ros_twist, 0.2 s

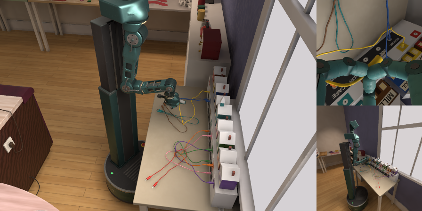R 258 197 194, 8 71 -70, 25 67 70, 1, tips 0 -10 137, 5 3 134, -9 5 137. Base. Camera 939 -867 1309, -47 57 -67, 77 64 2

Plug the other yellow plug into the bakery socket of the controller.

twist: {linear: {x: 0.085, y: 0.036, z: -0.029}, angular: {x: 0.16, y: 0.34, z: -1.28}}
gripper: {position: 0.000}
thumb: {thumb_x: 0.000, thumb_y: 0.000, thumb_z: 0.000}
index: {index_x: 0.000, index_y: 0.000, index_z: 0.000}
middle: {middle_x: 0.000, middle_y: 0.000, middle_z: 0.000}
cmd_vel: {linear: {x: 0.000, y: 0.000}, angular: {z: 0.00}}
